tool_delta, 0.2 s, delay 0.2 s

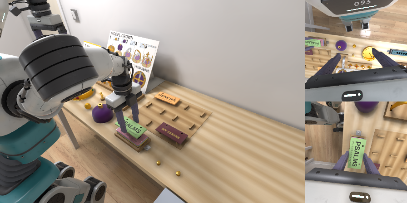R -120 501 513, 1 100 0, 65 -1 76, 57. L -413 283 715, 0 100 0, -91 0 42, 128. Base. Camera 580, -3 60 80, 100 6 0

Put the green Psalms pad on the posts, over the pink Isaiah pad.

R501500504500500500496 L500500500 B500500500
